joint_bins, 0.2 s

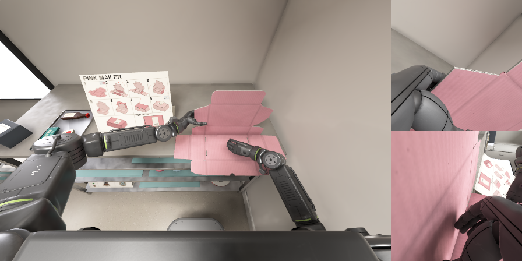R joints -8 28 -4 109 67 -45 -108, 484 -204 871, 79 1 -61, 4 100 6, 46, tips 9 12 104, 13 70 105, 3 70 105, -10 71 102, -23 73 92. L joints 63 37 -94 96 110 14 46, 542 -38 1014, -2 -99 -11, -100 1 6, 50, tips 13 -8 104, 18 -71 105, 4 -71 105, -10 -71 102, -23 -70 93. Torso joints 787. Base. Head 0 52. Camera 125 1 1451, 62 0 -78, 0 -100 0

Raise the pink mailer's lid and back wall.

128 128 128 128 128 128 128 154 128 128 128 128 128 128 128 128 128 128 128 128 128 128 128 132 121 129 115 151 122 136 157 128 128 128 128 128 128 128 128 128 128 128 128 128 128 128 128 128 128 128 128 128
